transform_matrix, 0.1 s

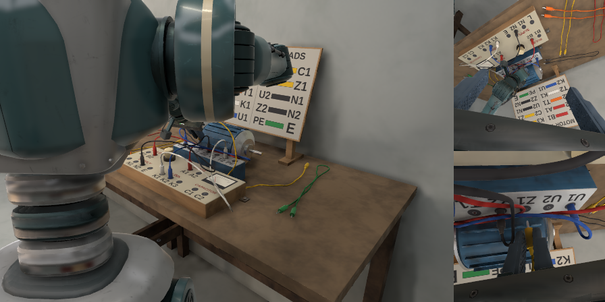R 569 -121 115, 61 -28 -74, 41 91 0, 11. L 420 182 401, 32 -42 -85, 95 19 26, 110. Base. Camera -429 -255 456, 93 4 -37, 4 -100 0
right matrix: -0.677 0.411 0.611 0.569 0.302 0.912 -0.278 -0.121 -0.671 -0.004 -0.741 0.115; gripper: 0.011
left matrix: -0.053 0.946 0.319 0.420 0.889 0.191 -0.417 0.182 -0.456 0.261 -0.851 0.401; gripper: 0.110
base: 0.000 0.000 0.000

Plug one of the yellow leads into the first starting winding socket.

right matrix: -0.680 0.411 0.608 0.570 0.305 0.912 -0.275 -0.122 -0.667 -0.002 -0.745 0.101; gripper: 0.000
left matrix: -0.053 0.946 0.319 0.420 0.889 0.190 -0.417 0.182 -0.456 0.262 -0.851 0.401
